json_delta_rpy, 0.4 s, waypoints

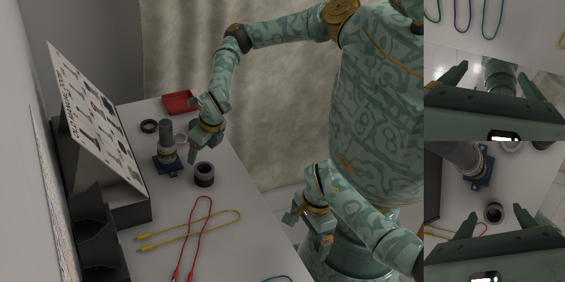R 460 -250 901, 11 -19 -98, -89 -46 -1, 80. L 343 136 918, 0 0 -100, 0 -100 0, 110. Base. Camera 849 671 1874, -31 -67 -68, -92 40 2

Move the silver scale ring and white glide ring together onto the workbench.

{"right": {"position": {"x": 5.0, "y": -41.0, "z": 15.8}, "rotation": {"roll": -16.6, "pitch": -7.8, "yaw": 30.2}}, "left": {"position": {"x": -0.1, "y": -0.2, "z": 0.2}}, "base": {"forward": 0.1, "left": -0.1, "turn_left": 0.0}}
